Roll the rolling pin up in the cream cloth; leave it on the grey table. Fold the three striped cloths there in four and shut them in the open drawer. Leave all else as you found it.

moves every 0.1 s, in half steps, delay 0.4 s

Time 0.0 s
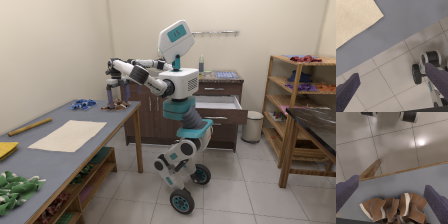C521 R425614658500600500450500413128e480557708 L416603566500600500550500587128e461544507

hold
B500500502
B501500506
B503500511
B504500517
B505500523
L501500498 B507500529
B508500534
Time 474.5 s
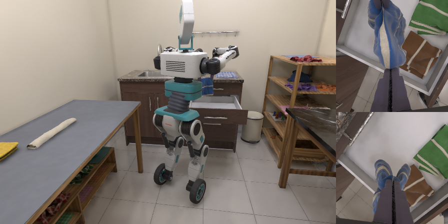C521 R603600744488598514537517409002e625531661 L571601731508597521538516409003e497535750

R501532524508522499500 L496530548509522502500
R501532524508520499500 L496530548509520502500
R500532526508520499500 L497532549509518502500
R500530526508520499500 L497532549509518502500
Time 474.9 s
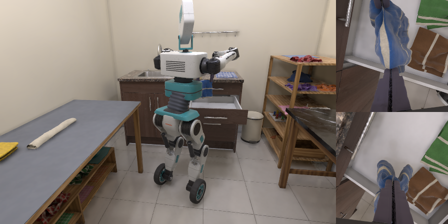C521 R603607749489597521523523405002e626535661 L569607741510596524523522405003e492538751

R502530527508518499500 L498530547507518501500
R500530528508516499500 L498530547508518499500
R500530528508516499500 L500530548508516499500
R500530528507516498500 L501530547508514499500
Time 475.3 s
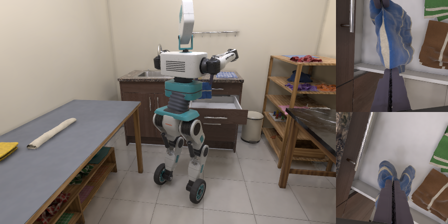C521 R603614754493596528508529405002e624537663 L568614751513595529507528404003e487542752

R502530530507516498500 L502528545508514499500
R501528531508514499500 L502528542508512499500e494510501
R504526537508508499500 L504526544507508501500e500504500
R509524543507502498500 L507522546508502499500
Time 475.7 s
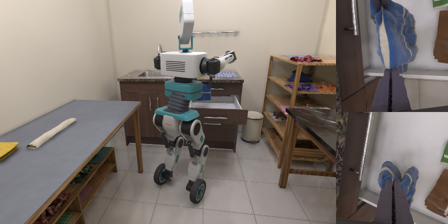C521 R603622761498594535493535407002e621541666 L568622763517593532493534406003e483546753

R508522547507500498500 L508520547507500498500
R507518549507500498500 L508522547506500499500
R508520545507500498500 L506522543506500499500
R508524535507502498500 L505522532506500499500
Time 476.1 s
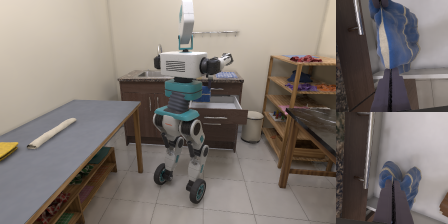C521 R603627767502592539485539409002e616546670 L569627772520591536485539409003e482548753

R503528512 L501526511
R501530493 L499530492
R499532482 L498534480
R499534476 L496534476
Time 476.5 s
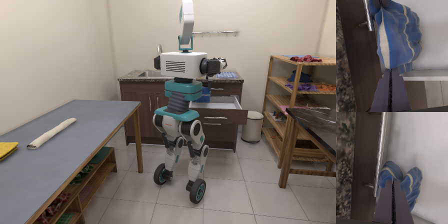C521 R605633778503590544486544411002e606556675 L570633783521589540485543411003e484551753

R497532472 L495532471
R496530466497500500500 L495530468
R494530462 L493530464497498500500
R493530461497500500500 L493530461e504508498
